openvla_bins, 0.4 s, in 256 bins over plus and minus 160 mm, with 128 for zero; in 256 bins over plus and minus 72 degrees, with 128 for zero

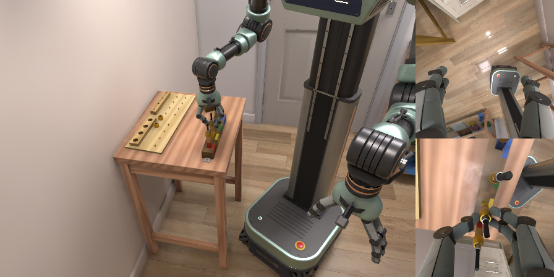R 15 -65 1220, 10 76 64, 99 -11 -2, 15, tips 0 -17 145, 12 16 146, -12 13 147. L 292 200 661, 6 76 65, -72 -42 56, 126, tips 0 75 145, 12 -74 147, -12 -74 147. Base. Camera 850, -6 -76 -65

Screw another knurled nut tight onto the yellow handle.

128 127 129 133 194 184 0 128 140 121 128 118 123 128 118 123 128 128 128 128 128 128 255 128 128 128 128 128 128 128 128 128 128 128 128
